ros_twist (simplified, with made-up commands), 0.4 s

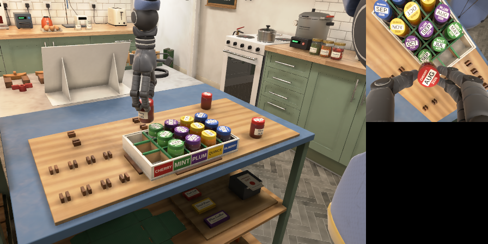R 504 -693 182, 0 0 -100, 23 97 0, 40, tips 0 -30 176, 15 33 178, -15 32 178. Base. Camera 424 172 525, -5 -90 -43, -100 3 5

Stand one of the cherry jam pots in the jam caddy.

twist: {linear: {x: 0.053, y: 0.064, z: -0.068}, angular: {x: 0.00, y: 0.00, z: 0.00}}
gripper: {position: 0.026}
thumb: {thumb_x: 0.000, thumb_y: 0.000, thumb_z: 0.000}
index: {index_x: 0.000, index_y: 0.000, index_z: 0.000}
middle: {middle_x: 0.000, middle_y: 0.000, middle_z: 0.000}
cmd_vel: {linear: {x: 0.000, y: 0.000}, angular: {z: 0.000}}
